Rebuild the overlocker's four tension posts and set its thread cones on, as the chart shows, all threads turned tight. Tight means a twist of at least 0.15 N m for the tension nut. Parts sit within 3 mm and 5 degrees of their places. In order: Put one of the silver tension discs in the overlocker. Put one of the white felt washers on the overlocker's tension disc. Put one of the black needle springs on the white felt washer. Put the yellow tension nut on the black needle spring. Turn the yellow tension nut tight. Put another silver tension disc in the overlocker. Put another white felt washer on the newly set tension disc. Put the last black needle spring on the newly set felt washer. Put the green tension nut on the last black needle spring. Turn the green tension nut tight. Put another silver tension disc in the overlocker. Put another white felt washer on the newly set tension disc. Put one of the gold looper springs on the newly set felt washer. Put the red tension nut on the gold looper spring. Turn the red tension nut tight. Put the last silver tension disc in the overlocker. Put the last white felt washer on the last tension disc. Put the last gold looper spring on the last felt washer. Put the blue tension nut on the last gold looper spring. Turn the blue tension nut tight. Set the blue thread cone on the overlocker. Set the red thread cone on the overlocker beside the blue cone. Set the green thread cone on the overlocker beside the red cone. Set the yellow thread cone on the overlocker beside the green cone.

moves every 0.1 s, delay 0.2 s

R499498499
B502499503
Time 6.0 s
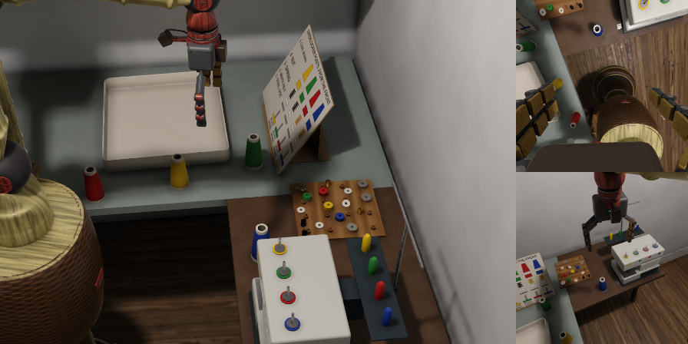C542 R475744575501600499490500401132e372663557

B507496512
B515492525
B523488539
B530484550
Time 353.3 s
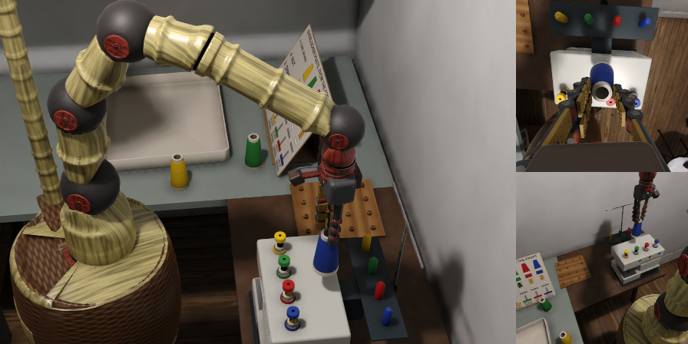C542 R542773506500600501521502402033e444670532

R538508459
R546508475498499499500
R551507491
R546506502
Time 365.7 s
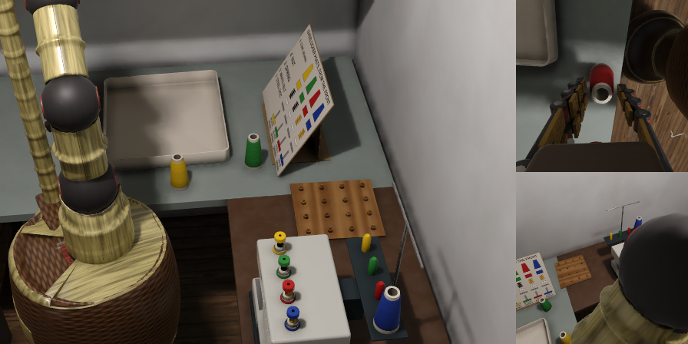C542 R385844633500600500525500403044e399683584

hold
R499499499500500500493
R499499499500500500504
hold
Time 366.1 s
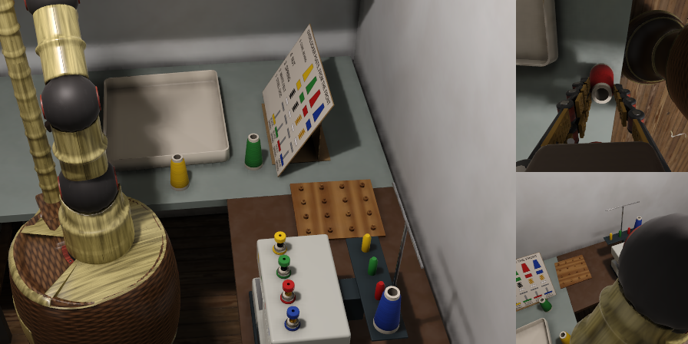C542 R385844633500600500525500403035e399683584

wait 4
R500485499
R500470499
R503454499
R508448499
R521450502
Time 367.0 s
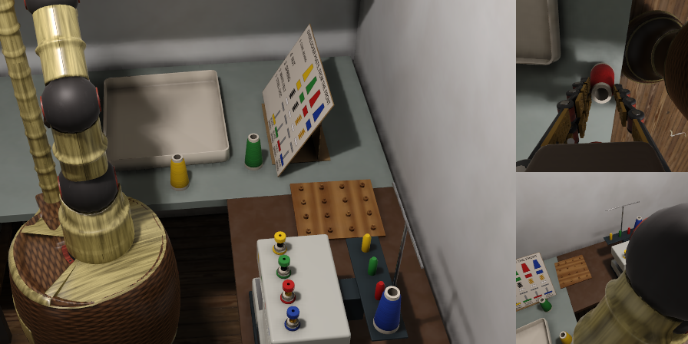C542 R385838633500600500525500403035e400680580

R535459504
R547471504
R553478505
R556482501
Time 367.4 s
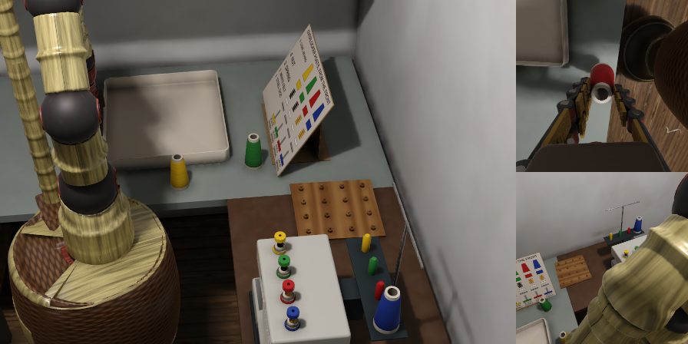C542 R393820633499600501525501403035e406672565

R556481498
R555481493
R554482490
R554482488500500499500
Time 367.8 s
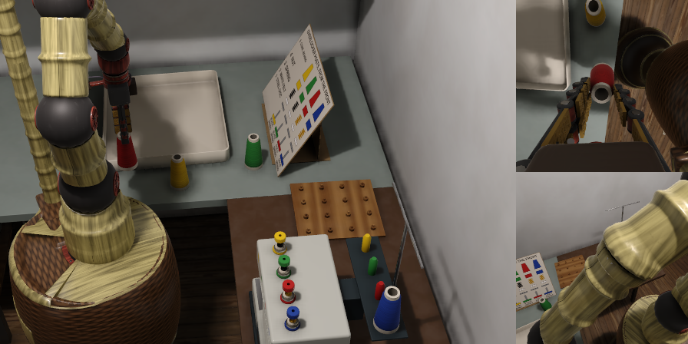C542 R416812635499600500524501403035e412670559

R554482485
R553482482
R552482478
R550482475
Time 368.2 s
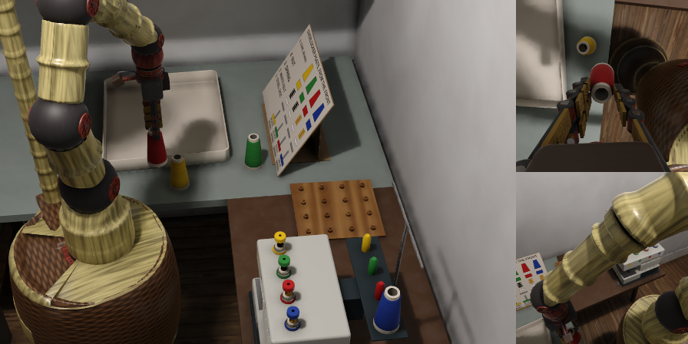C542 R438805630499600501524501403035e415668554

R549481472
R547481469
R545482466
R543482463
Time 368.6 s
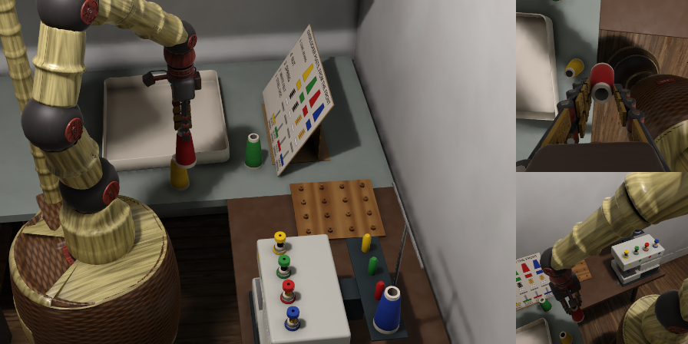C542 R458798621499600501524501403035e415667549

R541482462
R539481459500501499500
R537482457
R535482455
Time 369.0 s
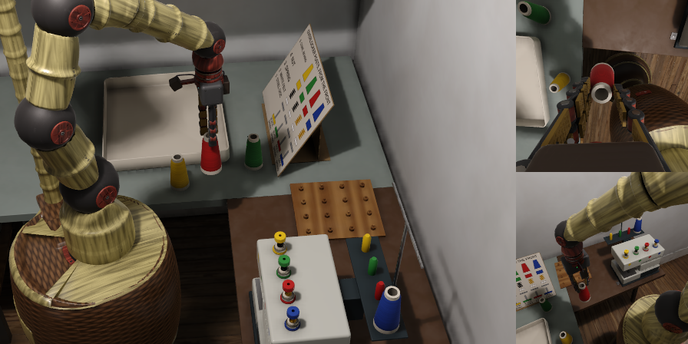C542 R476792607499600501524501403035e414666544

R534482454
R533482453
R533482453
R533483453
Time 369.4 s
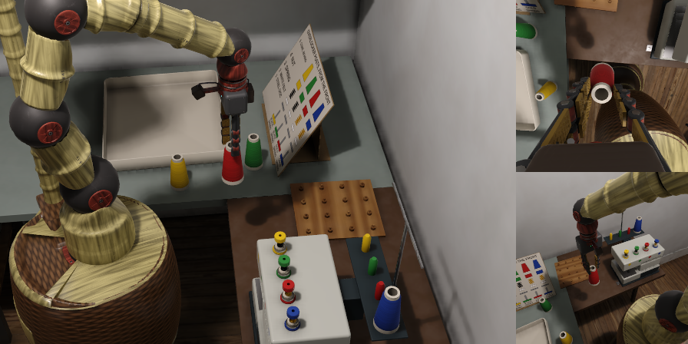C542 R490785590499600501523502403035e412665541

R532483452
R532482452
R531482452
R532484451
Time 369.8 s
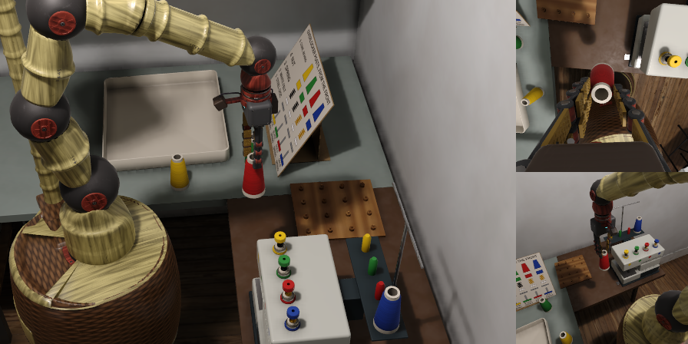C542 R503778571500600501523501403035e414665542

R533486451
R533490451
R533494451
R533498450
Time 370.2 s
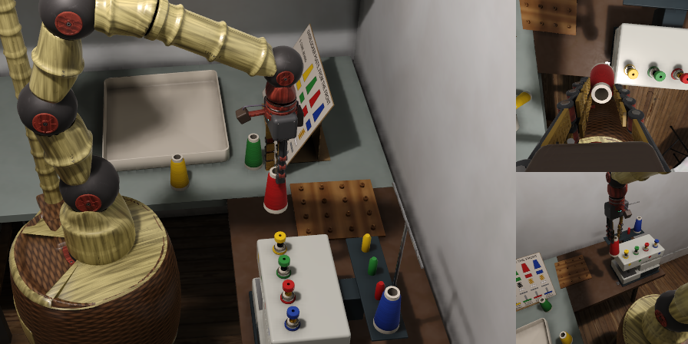C542 R516772552500600501523501403035e420664542

R532501450
R532504450
R532506451
R532508451
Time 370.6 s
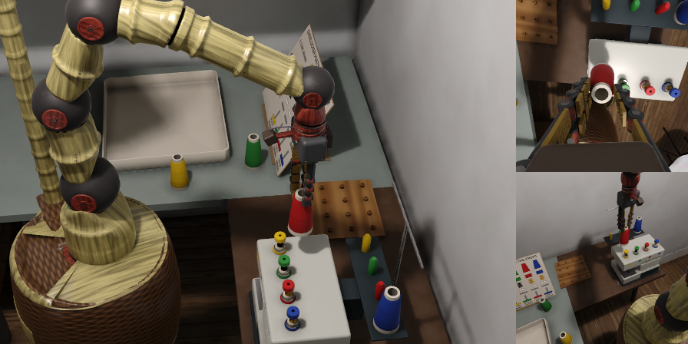C542 R530771533499600501523501403035e432666539

R533509452
R537510458
R543510466
R549509481
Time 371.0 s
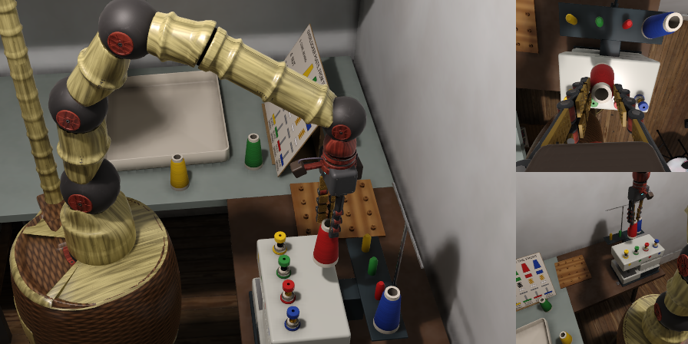C542 R543774513499600501523501403035e447670533

R551508494
R544506503
R532504504
R516500502
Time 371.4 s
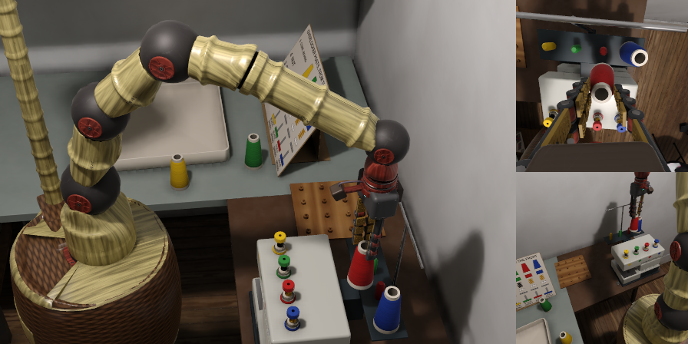C542 R562778504499600500523500403035e465678528

R504498501
hold
hold
hold
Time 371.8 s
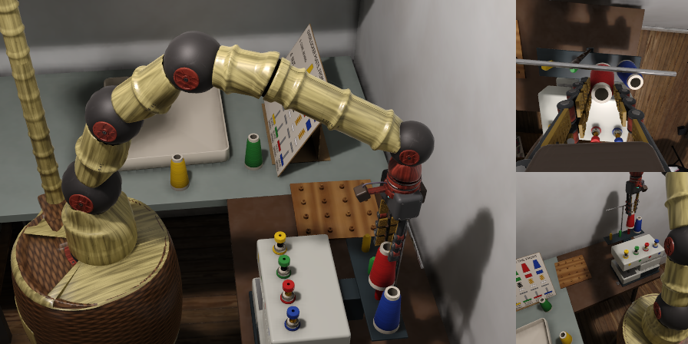C542 R571780505499600500523500403035e472682527

hold
hold
R499498501
hold
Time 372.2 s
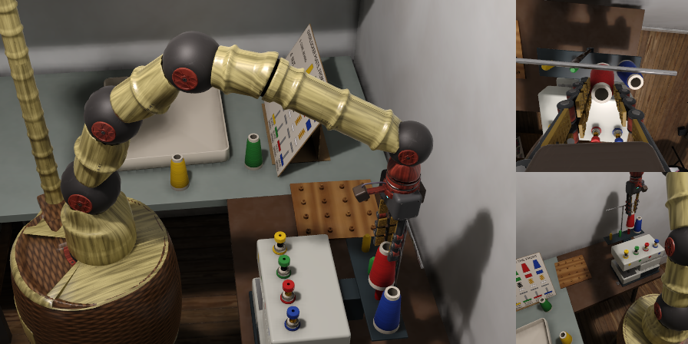C542 R571780505500600500523500403035e472683527

hold
R499500501501500500500
R499502501502500500500
R499506501
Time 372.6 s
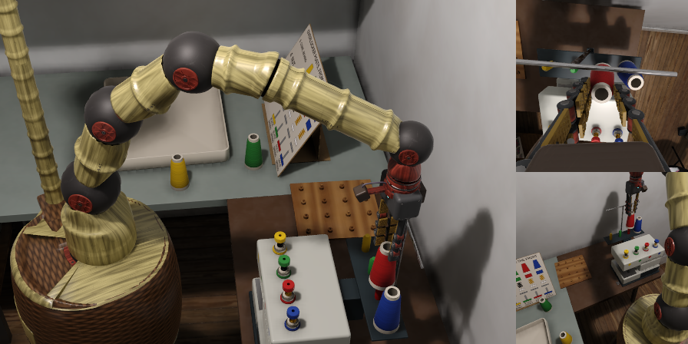C542 R571780505500600500523500403035e472683527

R498508500
R498512501
R498514501
R498516501
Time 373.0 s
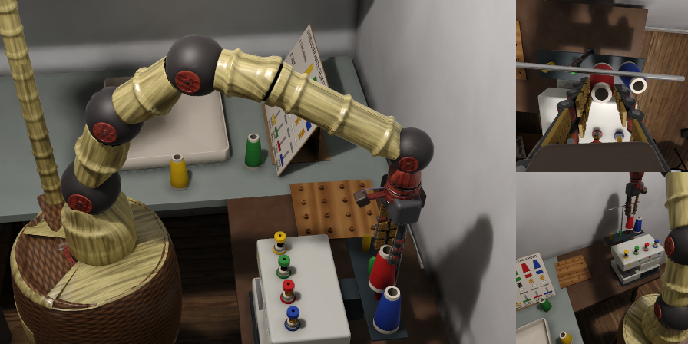C542 R571784505499600502523502403035e473684527

R498516500
R498517500
R498516500
R498510501
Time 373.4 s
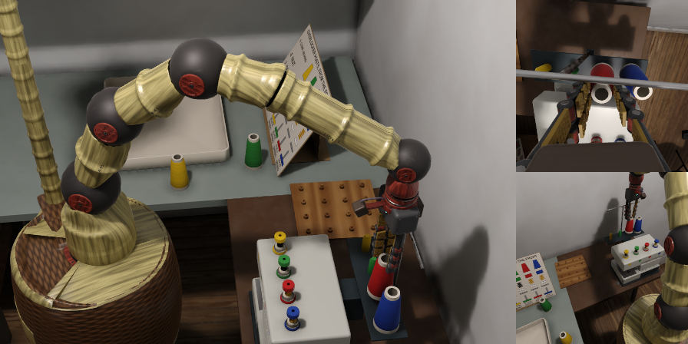C542 R571791505500600501523502403035e475685526

R499504501
hold
hold
R498498500
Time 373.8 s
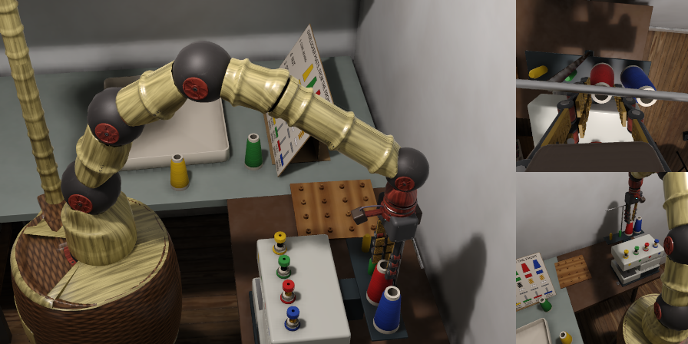C542 R572795506500600501523502403035e476687526

hold
hold
hold
hold
R497497501
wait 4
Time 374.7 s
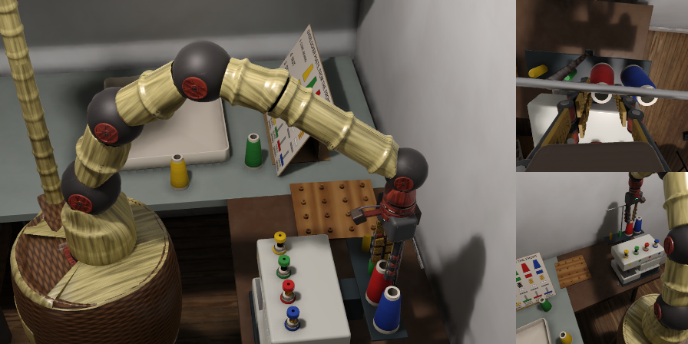C542 R571795506500600501523501403035e476686526

R499498500500501500515
hold
hold
hold
hold
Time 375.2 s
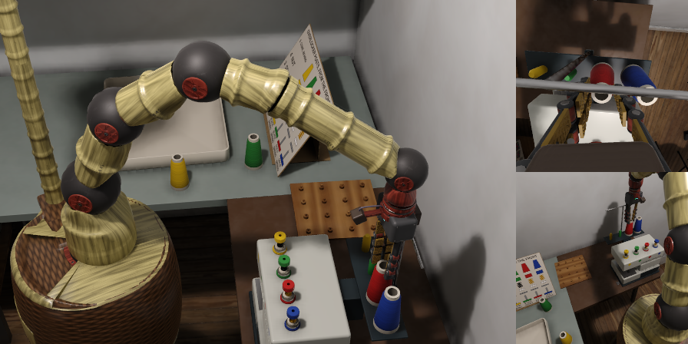C542 R571795505500600502523502403035e476687526

hold
hold
hold
hold
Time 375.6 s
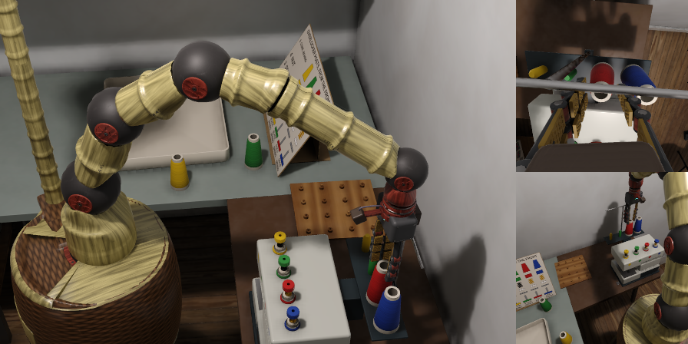C542 R571795505500600502523502403050e476687526

hold
R498484500
R495471500
R479466498
R460475498
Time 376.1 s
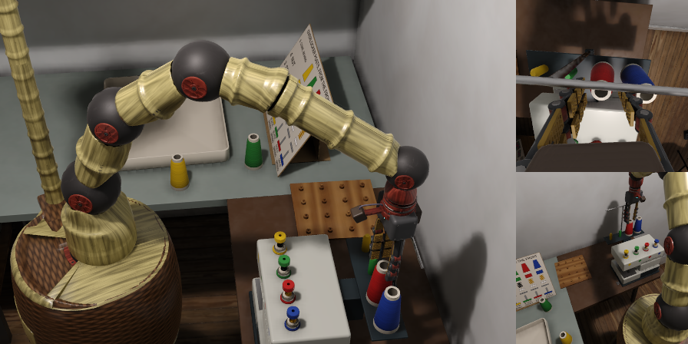C542 R571792505499600502523502403050e476686526

R447486503
R445495512
R456504530
R470509546500499501500
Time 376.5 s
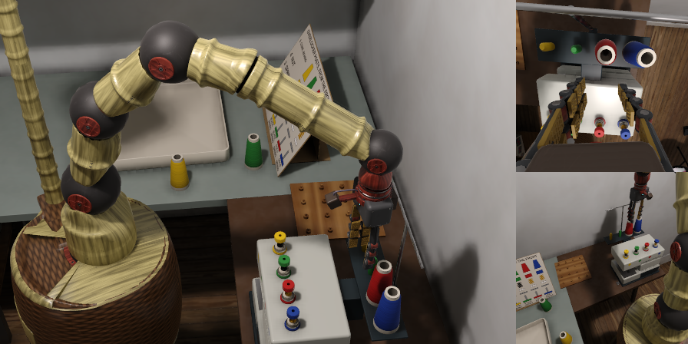C542 R555784506500600501523501403050e462677528

R479513555
R482513556
R481511556
R481510556
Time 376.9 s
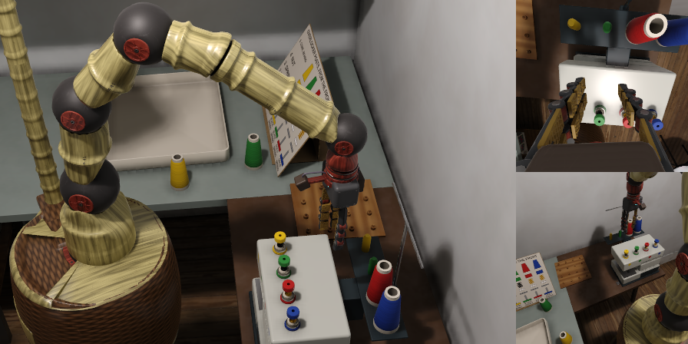C542 R544788524500600501523501403050e451673534

R481511556
R481512556
R482512557
R483512557500499500500
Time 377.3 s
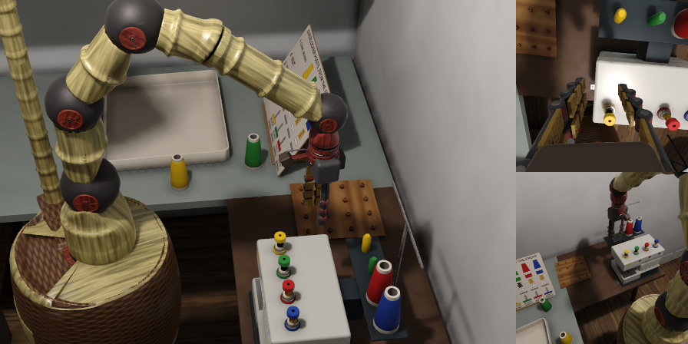C542 R536794546500600501523501403050e446671541

R483512556
R482512556
R482511556
R483511556
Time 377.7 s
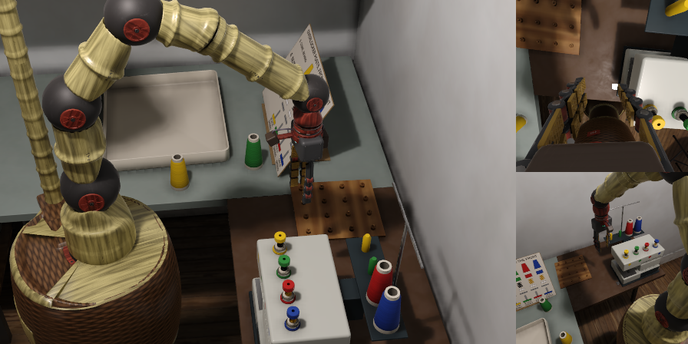C542 R529799569500600500524500403050e445672548

R483512556
R483512556
R483512556501500500500
R483512556
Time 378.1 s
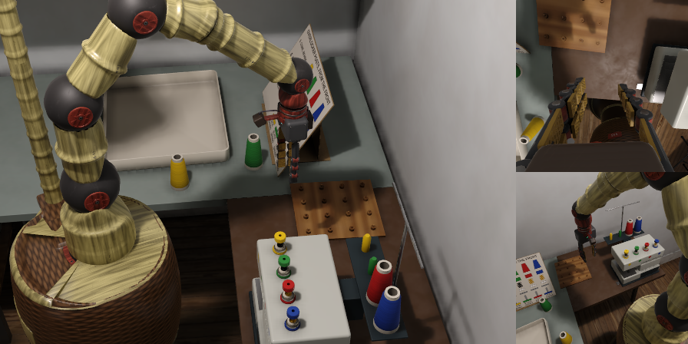C542 R522804592500600500524500403050e445673556

R483512556
R483512555
R484512555
R484512555501499500500
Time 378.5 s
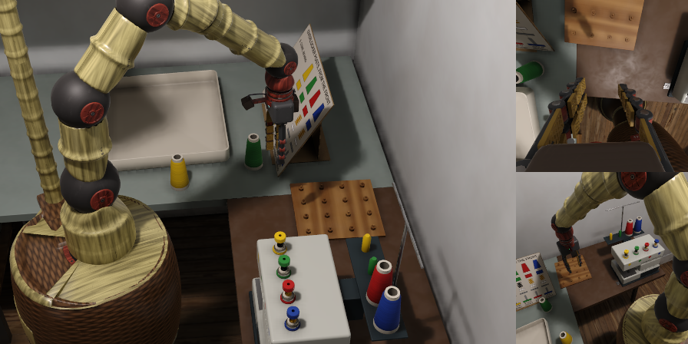C542 R515810615500600500524500403050e447676566

R484512556
R483511556
R483512556
R483512555
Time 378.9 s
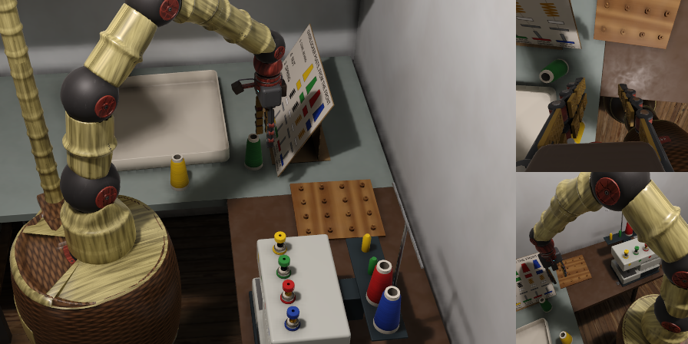C542 R509815638500600499525499403050e449681578

R484516553
R486519549501500500500
R491523533
R496523516
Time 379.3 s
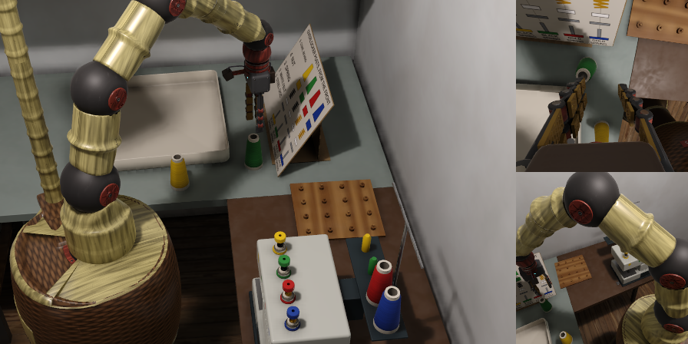C542 R502822660500600499525499403050e450688591

R499515503
hold
hold
R499499499
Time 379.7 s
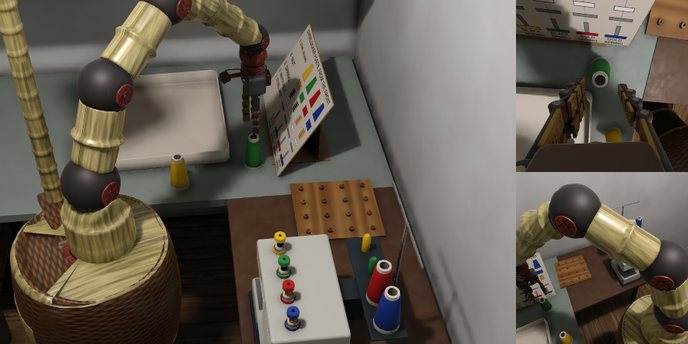C542 R500830667500600500525500403050e452694599

hold
hold
hold
R501498497
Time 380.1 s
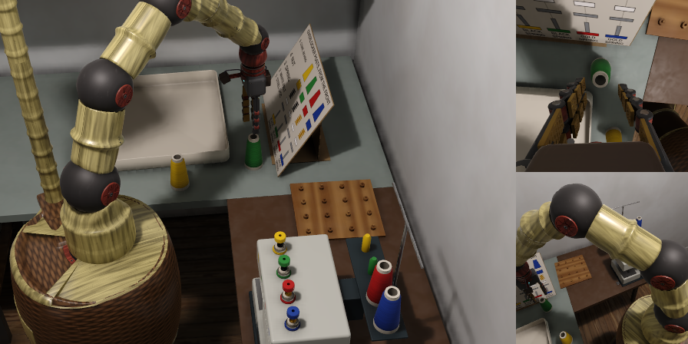C542 R500830667500600500525500403050e452694600

hold
hold
hold
R500510500
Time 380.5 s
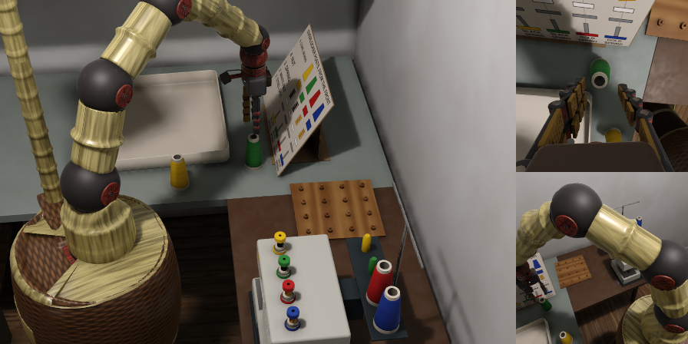C542 R500830667500600500525500403050e452694599

R501521502
R501527501
R502523502
R500517499
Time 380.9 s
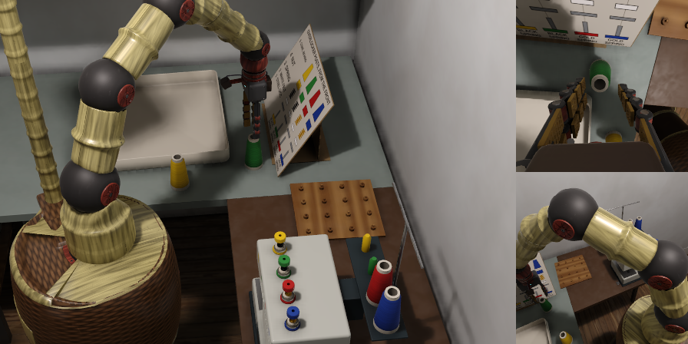C542 R501836667500600500525500403050e454697601

R499511498
R499505498
hold
hold
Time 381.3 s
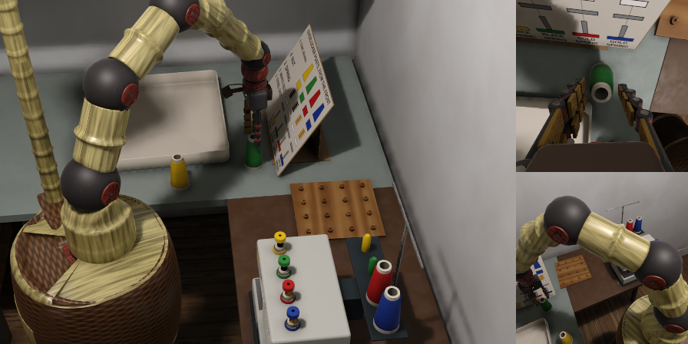C542 R501843668500600500525500403050e456701604

R500498499500500500480
hold
hold
hold
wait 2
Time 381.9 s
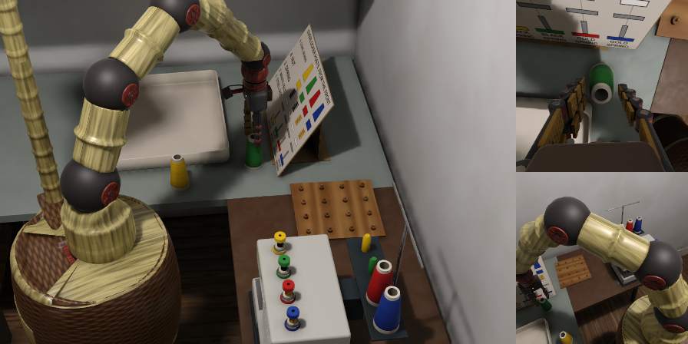C542 R501843668500600500525500403050e456702605

hold
hold
hold
R499498499500500500493
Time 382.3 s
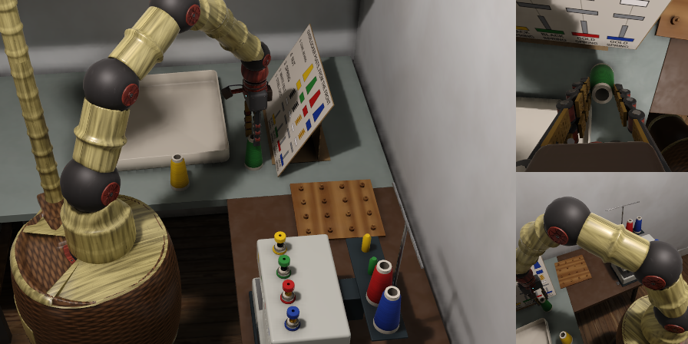C542 R501843668500600500525500403036e456702605

R499498499500500500504
hold
hold
hold
hold
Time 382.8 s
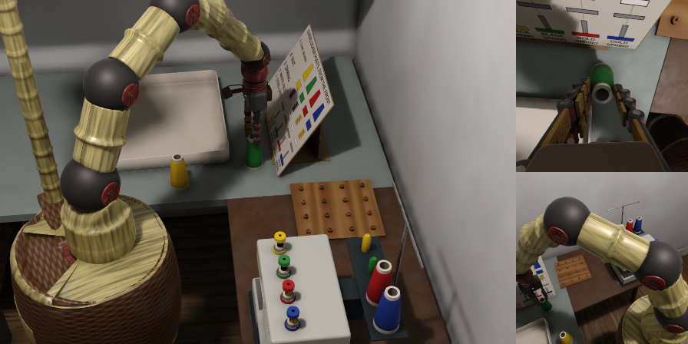C542 R501843668500600500525500403036e456702605

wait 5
R499497498
hold
hold
hold
R500485499
R500470498
R501453496
R502448490
